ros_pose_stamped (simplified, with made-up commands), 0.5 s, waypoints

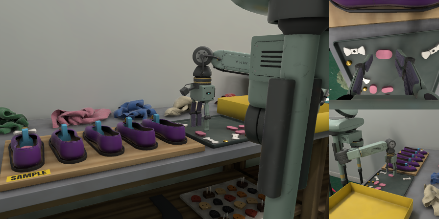R 624 -90 879, 0 0 -100, 100 -8 0, 59. Base. Camera -140 474 1131, 86 -46 -21, -47 -88 1
pose: {position: {x: 0.6244, y: -0.0896, z: 0.8789}, orientation: {x: 0.734, y: 0.679, z: -0.002, w: 0.001}}
gripper: {position: 0.0587}
base: {forward: 0.0000, left: 0.0000, turn_left: 0.000}

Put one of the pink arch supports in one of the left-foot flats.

pose: {position: {x: 0.6244, y: -0.0899, z: 0.8580}, orientation: {x: 0.733, y: 0.680, z: -0.002, w: 0.001}}
gripper: {position: 0.0447}
